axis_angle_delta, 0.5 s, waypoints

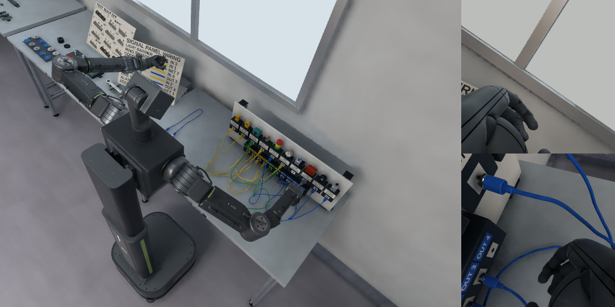R 543 -467 100, 49 59 -64, 2 -74 -67, 14, tips 14 21 91, 14 58 91, 5 37 62, -8 33 56, -18 33 50. L 507 400 389, 56 -79 -26, -82 -57 0, 14, tips 14 -21 91, 14 -58 91, 5 -37 62, -8 -33 56, -18 -33 50. Base. Camera -328 -618 1390, 51 32 -79, 66 -74 13

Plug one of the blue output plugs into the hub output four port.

right position: -6.5 1.5 8.5; rotation: -0.32 -0.17 0.93 36.5; gripper: 1.4; thumb: 0.0 0.0 0.0; index: 0.0 0.0 0.0; middle: 0.0 0.0 0.0; ring: 0.0 0.1 0.0; little: 0.1 0.0 0.0
left position: -0.1 0.0 0.0; gripper: 1.4; thumb: 0.0 0.0 0.0; index: 0.0 -0.1 0.0; ring: 0.0 0.0 0.0; little: 0.0 0.0 -0.1
base: 0.0 0.0 0.0
